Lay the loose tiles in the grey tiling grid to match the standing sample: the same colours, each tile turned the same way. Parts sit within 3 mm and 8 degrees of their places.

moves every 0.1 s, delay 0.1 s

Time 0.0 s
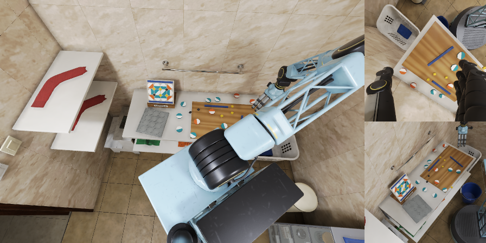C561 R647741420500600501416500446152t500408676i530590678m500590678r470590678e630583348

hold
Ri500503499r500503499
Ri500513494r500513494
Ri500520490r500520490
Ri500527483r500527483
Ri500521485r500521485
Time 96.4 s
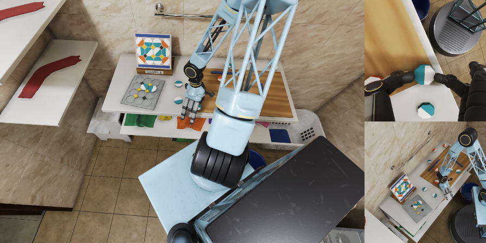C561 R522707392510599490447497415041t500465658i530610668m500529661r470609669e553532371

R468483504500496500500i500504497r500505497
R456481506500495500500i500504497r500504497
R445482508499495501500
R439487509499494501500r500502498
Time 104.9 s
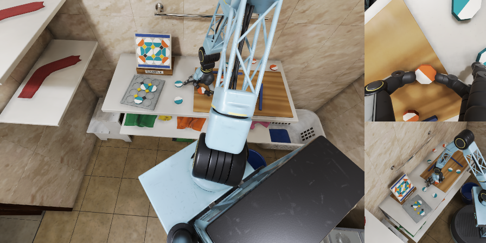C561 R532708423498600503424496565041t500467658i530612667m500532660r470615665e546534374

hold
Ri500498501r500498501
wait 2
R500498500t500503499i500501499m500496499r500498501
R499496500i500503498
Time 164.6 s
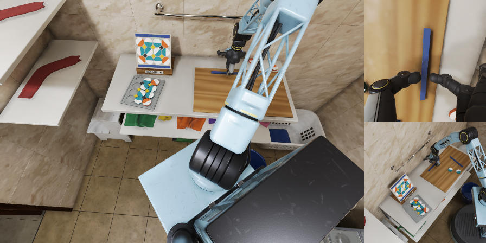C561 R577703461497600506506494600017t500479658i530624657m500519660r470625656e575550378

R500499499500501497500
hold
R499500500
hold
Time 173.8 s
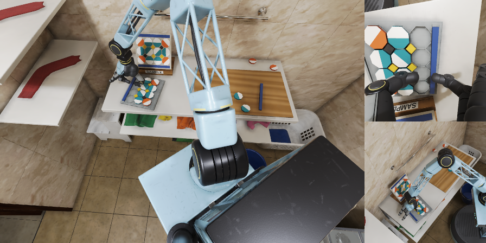C561 R428698428493600503405493530030t500472658i530624658m500526660r470623658e503547385

R568498494500513500500t500494501r500501499
R569499494499513499500t500497500
R568500494499514499500
R568500494499514499500
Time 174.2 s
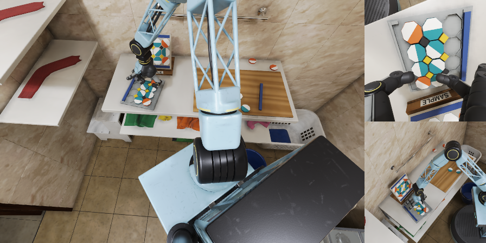C561 R454696425494600504412493547047t500464658i530623659m500534660r470625657e517537379

R568499494499513499500
R568500494499513499500
R568500493499513499500
R569500493499513499500i500502498e535491487
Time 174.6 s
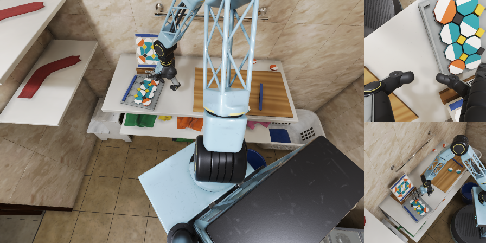C561 R482696423495600504423493563048t500463658i530623658m500535660r470625657e529531373

R568499494499514499500e536492487
R568500494499514499500
R568500494499513499500
R568500494499513499500i500503497
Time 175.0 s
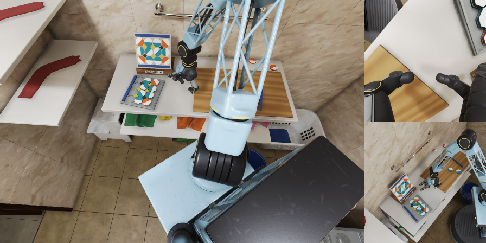C561 R511696420497600504436495577048t500463658i530623659m500535660r470625657e543527367

R568500494500513500500
R568500494500513500500
R568500494499513499500
R568501494499514499500
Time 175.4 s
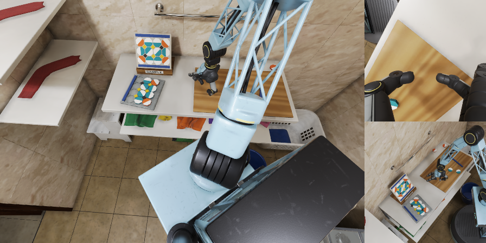C561 R539696417497600505452495587048t500463658i530622659m500535660r470625657e558526361

R568505494499514499500
R567509493500513499500e535509492
R562513494500512499500e534512495
R554513495500511500500e528512497
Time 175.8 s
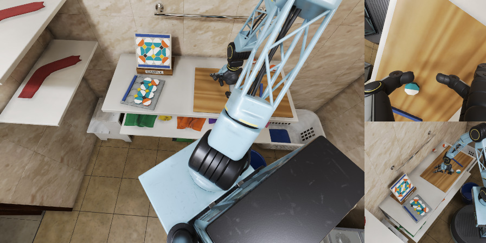C561 R567698415499600504470496595048t500463658i530622659m500535660r470625657e572528356

R541511496500508500500e520510499
R530508498500506499500e514508500
R518505498e507505501
R509503499500502499500
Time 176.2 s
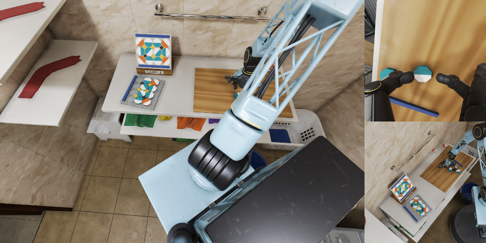C561 R585703413499600503482496598048t500463658i530622659m500535660r470625657e582532355

R503501500
hold
hold
hold
hold
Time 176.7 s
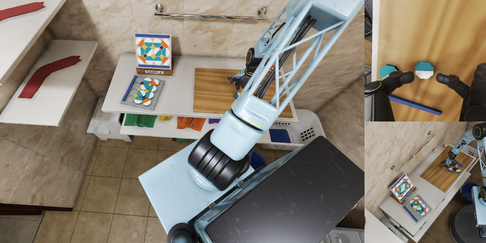C561 R588704413500600503484497599048t500463658i530622659m500535660r470625657e583533355

R500506499
R499511499
R499512499
R500509500t500501500i500502498m500498500
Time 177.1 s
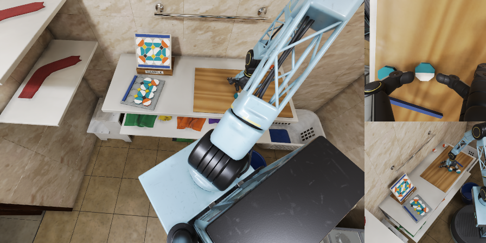C561 R588707412500600503484497599048t500463658i530622659m500535660r470625657e583534357

R500506500t500504500m500495500
R500503500m500495500
Ri500503497m500495500
Rm500499500
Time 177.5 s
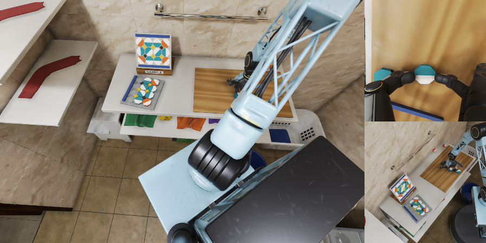C561 R588709412500600503484497599042t500466658i530621660m500531660r470625657e583536359

Rt500503500i500502498m500497499r500498502
Rt500504499i500499501m500496498r500493506
Ri500497503m500495498r500493506
Ri500496503r500492506
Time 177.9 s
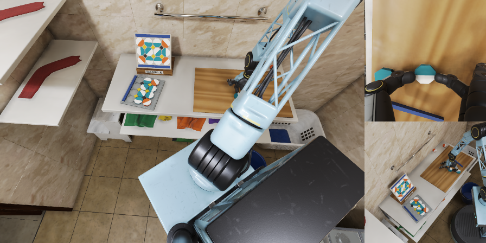C561 R588709412500600504484496599041t500466658i530619662m500531660r470621660e583536359

Ri500496503r500492506
R500499500i500496503r500492506
R500498500i500495503r500492505
hold
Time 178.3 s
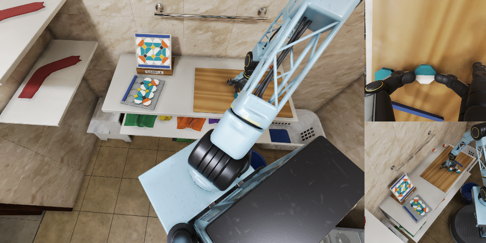C561 R588709412500600503484497599041t500466658i530615665m500531660r470612667e583536359

R500498500i500496503r500496502
Ri500495503r500498501
hold
Ri500498501r500499501
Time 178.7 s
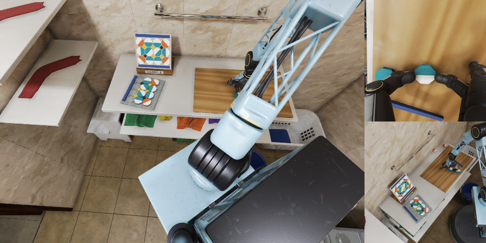C561 R588708412500600503484497599041t500466658i530608670m500531660r470606670e583536358

Ri500499501
R499498500t500503499i500501500m500496499r500501500
R499496500i500502499m500497499r500503498
R495493500500498500500i500504497r500505497
R489490500500494500500t500502499i500505496r500505496
R477485500500489500500i500505496r500505496
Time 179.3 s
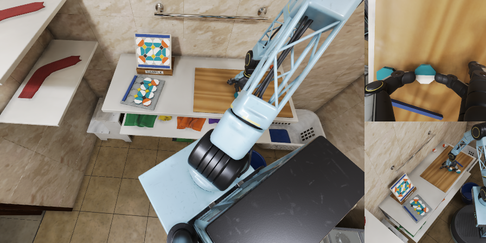C561 R587707412500600504483496598041t500467658i530609669m500531661r470609669e582535357

R465482501500483500500i500505497r500505497
R451481502500477500500i500504497m500498499r500504497
R441483503500472500500r500503498
R435487503500469500500i500502498
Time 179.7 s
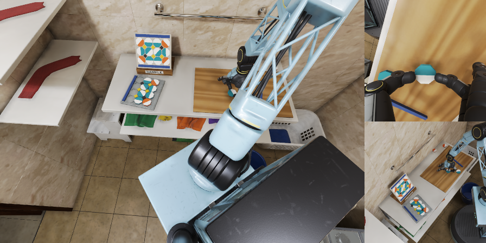C561 R574700413499600504461496592041t500467658i530615665m500531661r470615665e576529355

R434492503500468500500r500502499e481496506
R435497502500468501500
R435499503500469501500i500501499r500501499
R435500503500469501500
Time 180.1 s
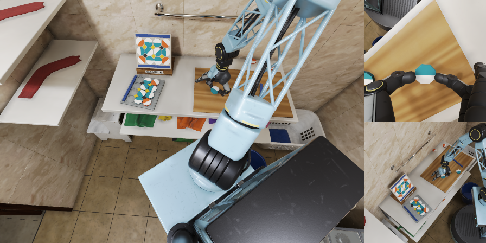C561 R547696414498600503424496565041t500467658i530617663m500531661r470618663e567527357

R434500503500469501500
R435500503500469501500
R435500503500468501500
R435500503500468501500e485514522
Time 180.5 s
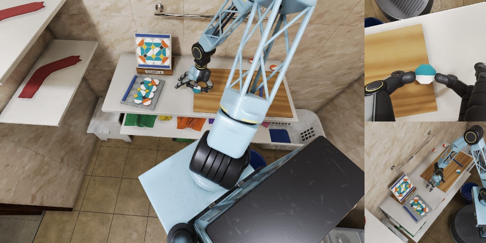C561 R520696415497600502403496526041t500467658i530617663m500531661r470618662e558529365

R435500503500469501500e485516523
R435500503500469500500e482518524
R435500503500469501500
R435500503500469501500
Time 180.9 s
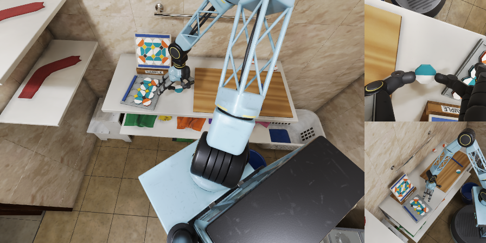C561 R493696417496600500402496480041t500467658i530617662m500531661r470618662e551535374

R435500503500469501500
R434501503500469501500
R434503503500469501500
R435507503500469501500e470533528
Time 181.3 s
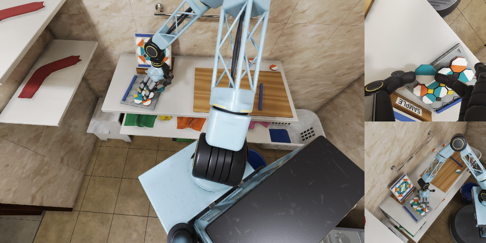C561 R466696418496600498421495439041t500467658i530617662m500531661r470618662e541544385

R436511503500469501500e467537528
R440514502500472501500e466537525
R448514502501475501500e467533519
R459511501501481501500e473525513
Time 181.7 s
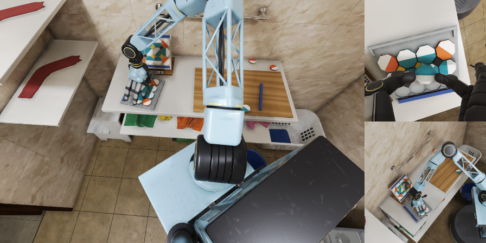C561 R440700419497600495454494411041t500467658i530617662m500531661r470618662e528559396

R471508501501486501500e480518509
R483505501501492501500
R492503500500496501500
R497501500
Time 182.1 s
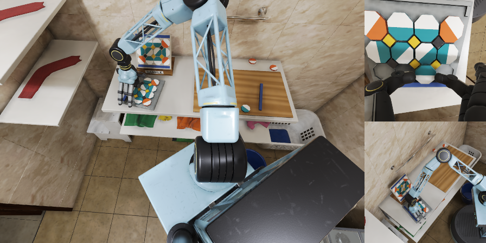C561 R426704420498600495475495403041t500467658i530617662m500531661r470618662e519568400

hold
R500499500501500500500
hold
hold
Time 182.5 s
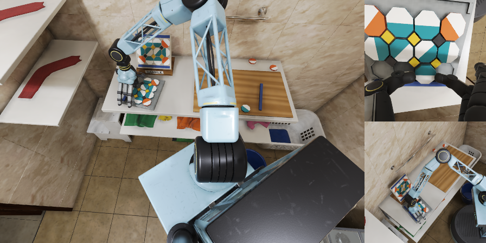C561 R426705420497600495476495403041t500467658i530617662m500531661r470618662e519568401

hold
hold
R500502501
R500503501
R500504501
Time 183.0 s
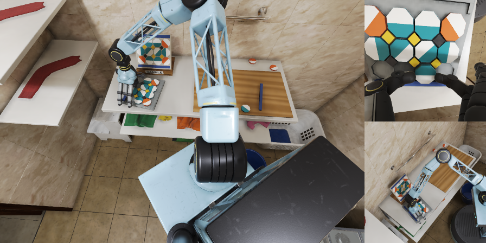C561 R426705420497600496476495403041t500467658i530617662m500531661r470618662e519568401

R500504500
R501504500
R501503500
R500502500
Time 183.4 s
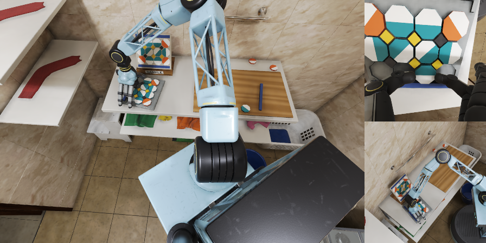C561 R426707420497600496476495403041t500467658i530617662m500531661r470618662e518569401

hold
R500501500
hold
hold
hold
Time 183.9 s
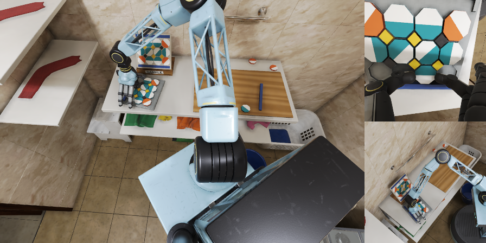C561 R426707420497600496476495403041t500467658i530617662m500531661r470618662e518570401

hold
R500500500t500501500m500499500
R500501500t500499500m500499500
R500499500m500501500
R500497500
R500493500t500498500m500502500
R501489500t500503500i500507494m500497499r500507494
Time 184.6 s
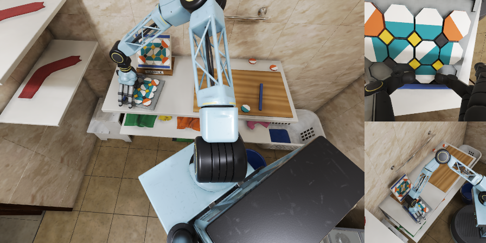C561 R426707420497600496476495403042t500466658i530617662m500532661r470618662e518569401

R505485500500501500500t500507500m500493499
R512483499500503500500t500510500m500490500
R524482499500506500500t500511500m500490500e522483492
R536483499500508500500t500499500i500500501m500500499r500499501e530480489
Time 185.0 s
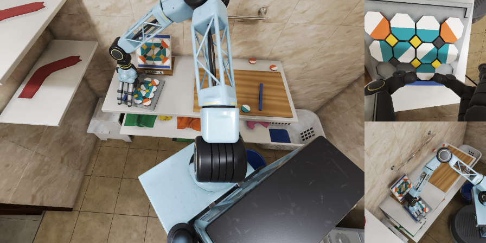C561 R428702420497600496474495403032t500471658i530623657m500526660r470624657e521565399

R551488498499512500500t500497500i500501500m500499500r500501500e538477486
R562494498499514499500t500499500m500497500e542475483
R568498498500516499500t500504500e543477481
R568499497500516499500t500506500
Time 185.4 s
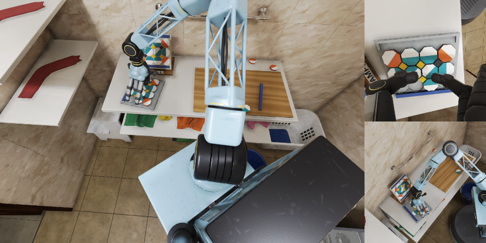C561 R447696419497600496459495409027t500473658i530625657m500522660r470625656e535555393

R567499497499516500500t500502499i500499501r500498502
R568499498499515500500i500498502r500497503
R569500498499515499500t500502500i500499500r500499500
R568500497499516499500t500500499m500499500r500499500e537485476
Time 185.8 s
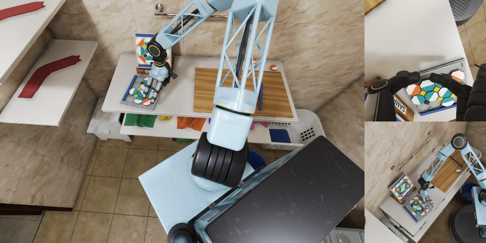C561 R475696418496600497440495420020t500477658i530624658m500519660r470624658e552546384

R567500497499516499500t500501500i500499500m500498500r500499500e538488476
R568500498499516499500i500504496m500499500r500504496e536489475
R567500497500515499500t500502500i500505496m500501500r500508493e534489473
R567500497500516499500i500508492m500501500e533490473
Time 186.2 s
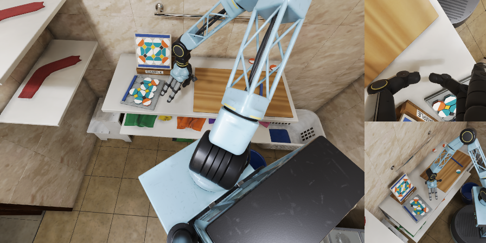C561 R503696417496600497423495436017t500477658i530618663m500518660r470618663e567540373

R568500497499516500500t500501500i500505496r500505496e532492473
R568500498499516500500i500505496e530494473
R568500498500516499500e529496473
R567499498500516499500i500501499
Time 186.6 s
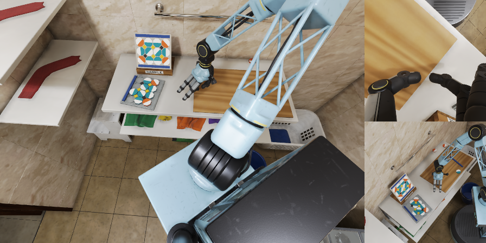C561 R531696416495600497411495455017t500479658i530624658m500519660r470625657e581537362

R567499498500515499500i500501499
R567500497499515499500
R567500497499516500500
R567500498500516500500e527505476
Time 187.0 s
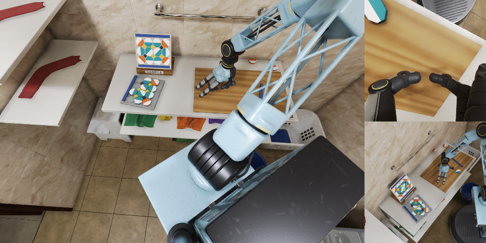C561 R559696415495600498403495476017t500479658i530624658m500519660r470625657e593537351

R568501497500516499500e526506477
R568502497500516499500
R567505498500516499500
R566509498500515499500
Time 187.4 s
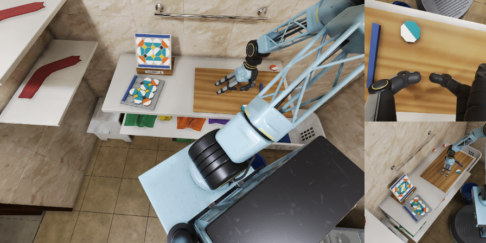C561 R587696414495600499400495499017t500479658i530624658m500519660r470625657e604539341

R561512497499514499500
R554513497500512500500
R542511498500510500500
R530508499500507499500e511511496
